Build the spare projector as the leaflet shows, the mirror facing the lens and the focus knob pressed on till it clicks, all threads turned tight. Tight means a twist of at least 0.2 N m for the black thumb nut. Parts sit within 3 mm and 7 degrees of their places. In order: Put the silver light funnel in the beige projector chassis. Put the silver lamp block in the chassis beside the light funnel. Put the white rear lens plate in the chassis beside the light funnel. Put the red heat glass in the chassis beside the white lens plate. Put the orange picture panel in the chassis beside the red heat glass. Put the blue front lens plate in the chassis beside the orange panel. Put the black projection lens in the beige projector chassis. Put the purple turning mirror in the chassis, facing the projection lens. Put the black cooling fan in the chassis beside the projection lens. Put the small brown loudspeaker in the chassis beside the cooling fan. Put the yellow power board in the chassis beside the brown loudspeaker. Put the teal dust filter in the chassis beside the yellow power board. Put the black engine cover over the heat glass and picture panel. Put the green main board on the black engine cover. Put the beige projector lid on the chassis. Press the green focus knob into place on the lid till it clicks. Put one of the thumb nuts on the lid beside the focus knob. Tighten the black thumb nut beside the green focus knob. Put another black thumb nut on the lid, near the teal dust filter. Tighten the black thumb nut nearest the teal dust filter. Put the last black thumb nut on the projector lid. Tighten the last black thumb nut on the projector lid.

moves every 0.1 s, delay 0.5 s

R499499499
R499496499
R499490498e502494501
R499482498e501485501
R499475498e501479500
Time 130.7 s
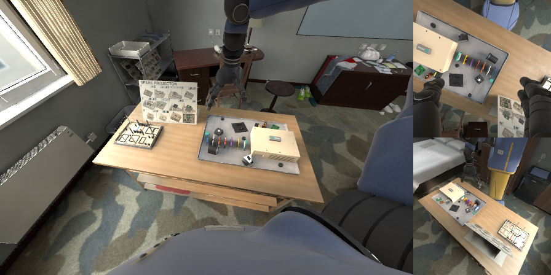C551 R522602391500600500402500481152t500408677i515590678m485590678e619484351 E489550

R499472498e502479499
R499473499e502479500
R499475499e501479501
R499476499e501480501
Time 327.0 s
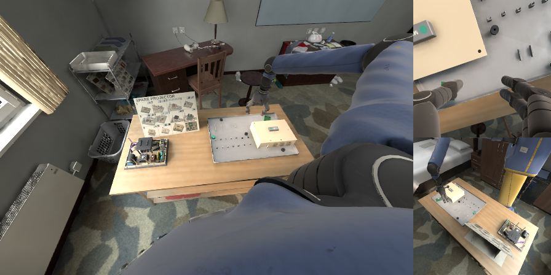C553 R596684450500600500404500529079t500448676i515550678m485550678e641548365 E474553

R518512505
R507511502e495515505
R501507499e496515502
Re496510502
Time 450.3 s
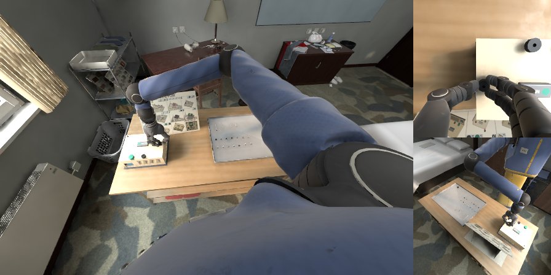C553 R425682379500600500401500513011t500483676i515517678m485517677e526568398 E474553

R499497498500502500500
Rt500519491i500485494m500488495
Rt500515493i500488495m500490496
Rt500506498i500495499m500496499
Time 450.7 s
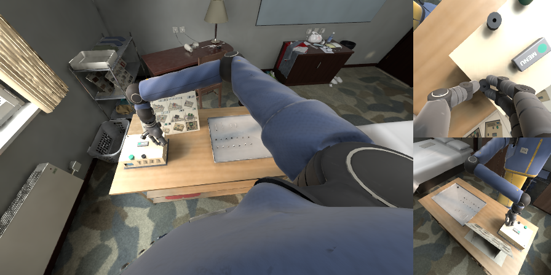C553 R425682378501600500430500572011t500483676i515517678m485517678e527573398 E474553

Rt500499500i500501500m500501500
Rt500498500i500502500m500502500
R499498498t500497500i500503500m500503500
Rt500496500i500504500m500504500
Rt500494500i500505500m500506500
Rm500506500
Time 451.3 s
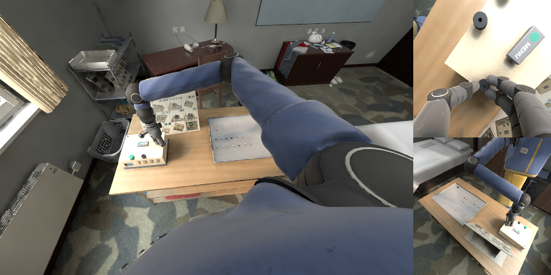C553 R425682378501600500434500575012t500482676i515518678m485517678e526573398 E474553

Rm500504500
Rm500501500
R500499499500499500500m500499500
R500497499500490500500e498484502
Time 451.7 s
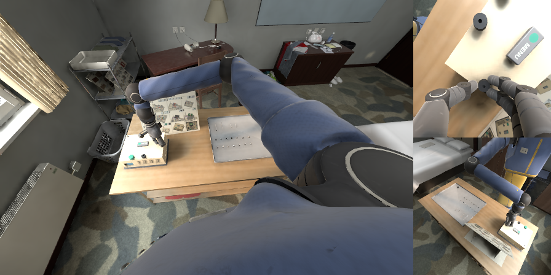C553 R425682378501600500434500575020t500479676i515521678m485521678e526573398 E474553

R500495499500478500500
R499494499500465500500
R500497499500456500500
R500498500500451500500
R501499500500450500500e498487501
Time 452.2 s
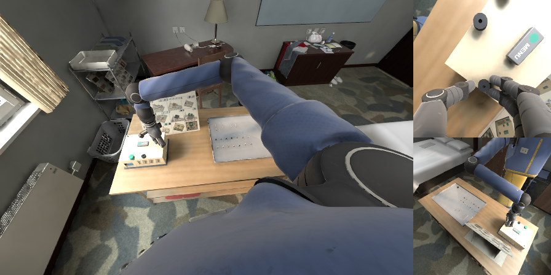C553 R425682378501600500434500575028t500475676i515525678m485526678e526573398 E474553

R500499500500450500500
R499498500500450500500
R499498499500450499500e496488500
R500499499500450499500
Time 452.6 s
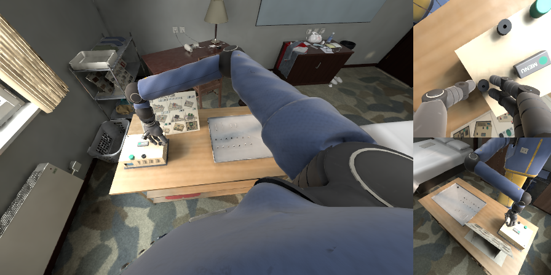C553 R425681378500600500407500538027t500475676i515525678m485525678e525566399 E474553

R499498500500450500500e493484501
R498498499499450500500
R498498499500449500500
R499499499500448500500
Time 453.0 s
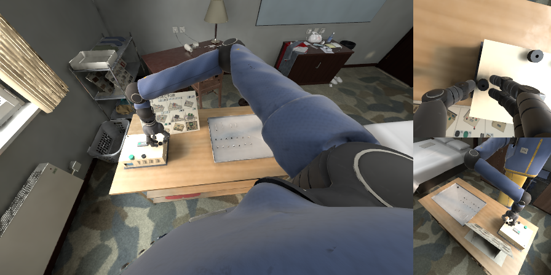C553 R425680379500600500406500467027t500474676i515525678m485525678e524561399 E474553

R499499499500448500500e492482498
R498498499500448500500
R498498498500448500500
R499498498500448500500e491483497
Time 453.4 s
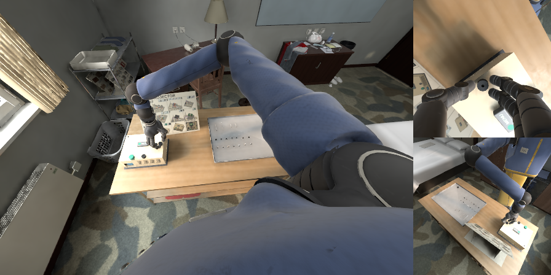C553 R424681379500600500459500409027t500474676i515525678m485525678e521553399 E474553

R500499498500448499500
R499498498500448500500
R499499498499448500500e491483496
R499498498500448500500
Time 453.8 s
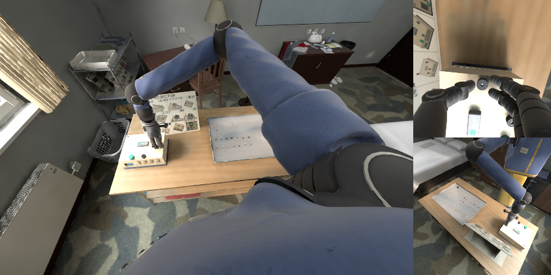C553 R424681379500600500524500403027t500474676i515525678m485525678e519547398 E474553

R499498498500448500500
R500498498500449500500e488483494
R500499497500448500500
R500498497500448500500
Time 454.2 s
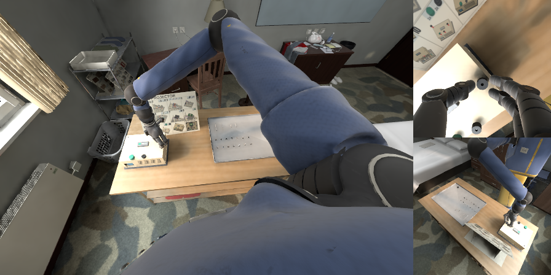C553 R424681379500600500588500453027t500474676i515525678m485525678e514537396 E474553

R501499498500448499500e486481492
R500499499500448499500
R500499498499447500500
R500498498499448500500
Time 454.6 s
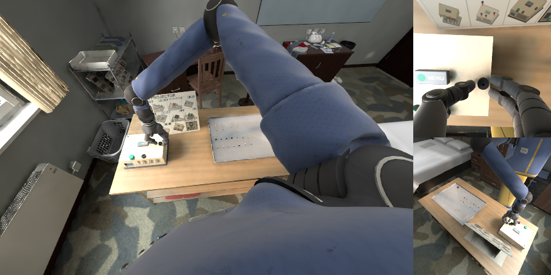C553 R424681379500600500599500517027t500474676i515525678m485525678e510531395 E474553

R501500499500456500500e492492495
R500502499500467500500
R501503499500482500500
R499500499500493500500
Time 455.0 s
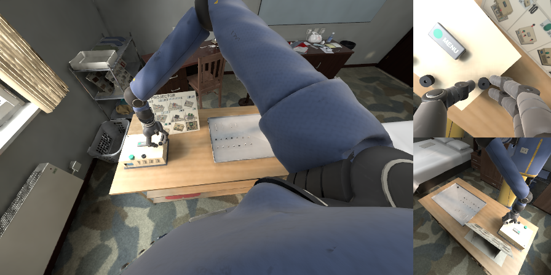C553 R424681378501600501560499580028t500474676i515525678m485525678e504522391 E474553

hold
hold
Rt500504500i500495500m500496500
Rt500510500i500494500m500490500
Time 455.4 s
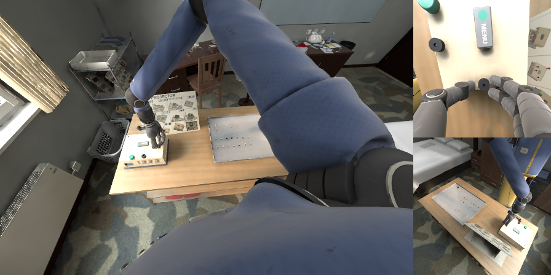C553 R424682378500600500498500600028t500474676i515525678m485525678e500517389 E474553

Rt500504500m500495500
Rt500504500i500494500m500495500
Ri500499499m500498499
Rt500510496i500493497m500492497
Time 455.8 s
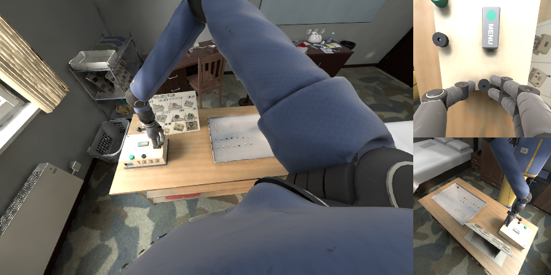C553 R424682378500600500495500600027t500475676i515525678m485525678e500516388 E474553

Rt500518492i500487494m500486494
Rt500517493i500487495m500486495
R500498499500504500500e505508504
R499498499500521500500t500515494e519524513
R499498499500541500500
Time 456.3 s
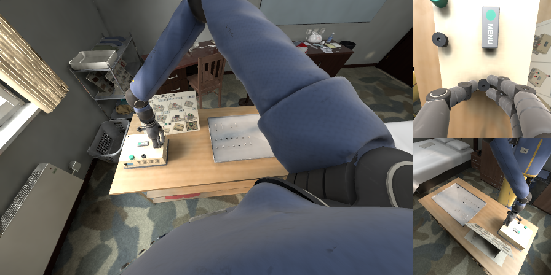C553 R424682378500600500495500600015t500481676i515519678m485519678e500517388 E474553

R499498500500551500500t500516493m500487495
R499498499501553500500t500518492i500486495m500486495
R499498499501553500500t500521490i500484494m500484494
R500498499501553500500t500522489m500483493
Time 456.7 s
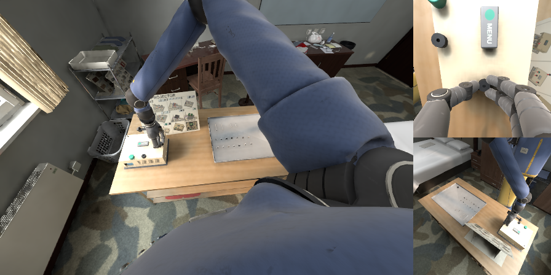C553 R425682378500600500507500600012t500483676i515518677m485517678e503520391 E474553

R500498500500553500500t500521490
R500498499500553500500
R501498499501553500500e511520505
R501498499501553500500m500485494
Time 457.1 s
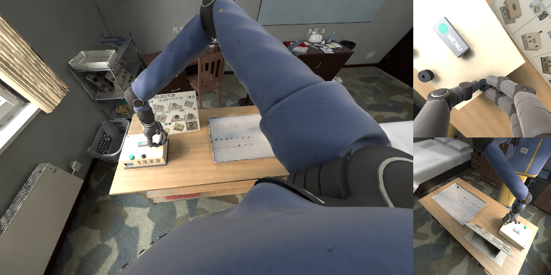C553 R424682378500600500573500569011t500483676i515517678m485517678e510531394 E474553

R501498499500553500500
R501498498500553500500e509521503
R502498498500552500500
R501498498500550499500e502509501
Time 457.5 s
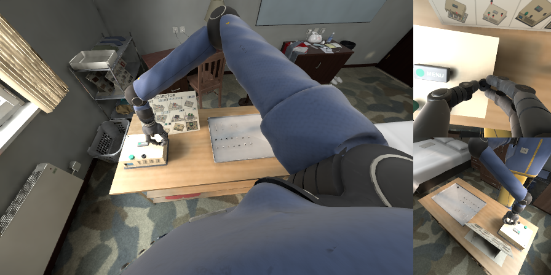C553 R424682379500600500600500499011t500483676i515517677m485516677e515540397 E474553

R501498497500547499500
R501497497501546500500e504511501
R502497497501547500500
R501498497500549500500
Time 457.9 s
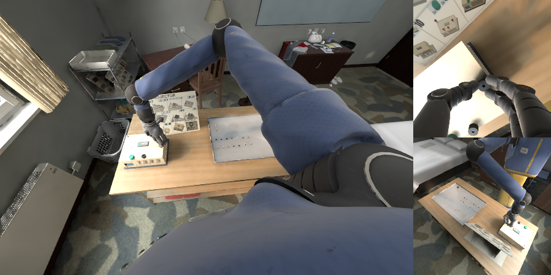C553 R424682379500600500578500437011t500483676i515517677m485516677e518546398 E474553

R501498496500550500500e507518501
R501498496500550500500t500521490i500486494m500486494e505515500
R500497496500538500500
R499497497500519500500
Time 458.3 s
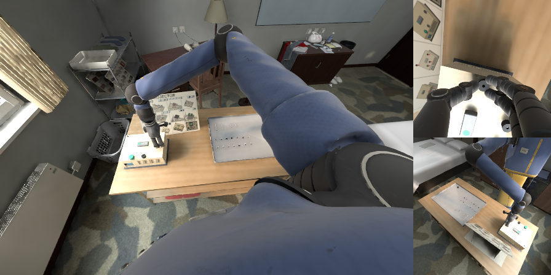C553 R424682379500600501512501401011t500483676i515516677m485516677e521553398 E474553

R499498497
hold
Ri500487495m500484493
R499498497500509500500e496491500
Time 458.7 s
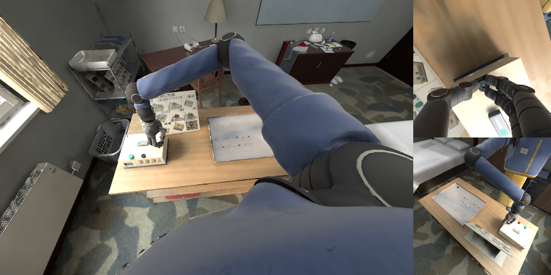C553 R425683379500600500448500415011t500483676i515516677m485517678e523559398 E474553

R499498496500523500500e495489500
R499497496500532500500e500499500
R499497496500536500500e499496500
R499498497500528500500e496489499
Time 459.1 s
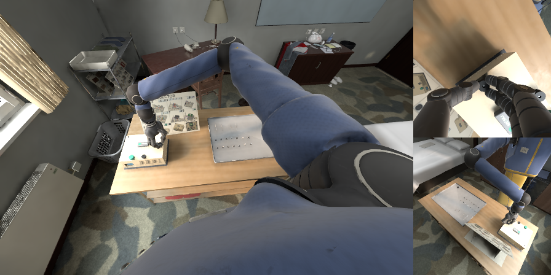C553 R425683379500600500444501417011t500483676i515516677m485517678e523560399 E474553

hold
Rt500521490m500482493
R498498497499501501500
hold
